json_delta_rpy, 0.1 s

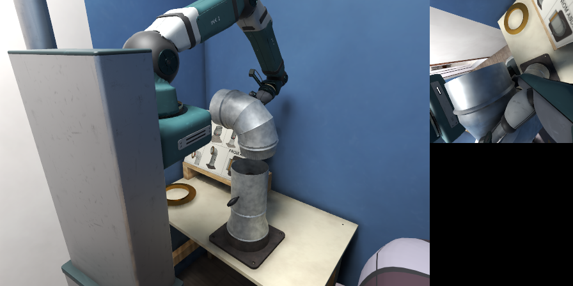R 415 -45 485, -99 -9 8, -10 31 -95, 96, tips 15 -17 120, 21 118 115, 5 115 119. Base. Camera -330 -401 707, 78 50 -37, 53 -85 -2

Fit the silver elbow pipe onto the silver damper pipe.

{"arm": {"position": {"x": -5.0, "y": 4.1, "z": -5.5}, "rotation": {"roll": 0.2, "pitch": 1.3, "yaw": 0.6}}}
